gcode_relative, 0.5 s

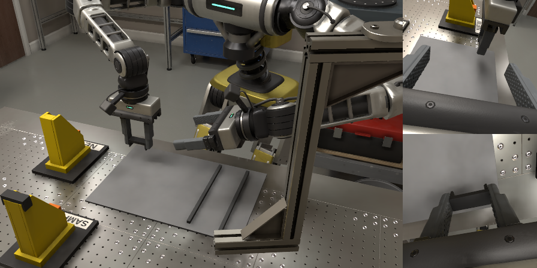R 420 -14 864, 0 0 -100, 34 -94 0, 47. L 404 145 949, 32 -88 -34, -94 -34 0, 100. Base. Camera 959 661 1422, -64 -55 -53, -66 75 0

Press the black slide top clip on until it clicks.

T1 G91 G1 X23.8 Y-18.4 Z58.2 A0.0 B0.0 C0.0 S37.2
